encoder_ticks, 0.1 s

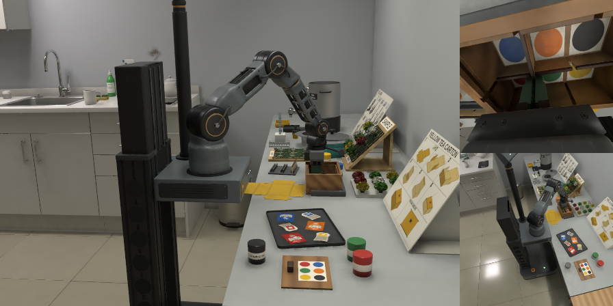R joints -41 50 96 0 35 39, 422 320 48, 0 0 -100, 4 -100 0, 3. Torso joints 502. Base. Camera 405 -1564 616, -17 95 -25, 99 16 -3
1577,2612,3135,2052,2447,2492,3,502,0,0,2048

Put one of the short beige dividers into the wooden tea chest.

1577,2622,3130,2051,2441,2492,0,502,0,0,2048
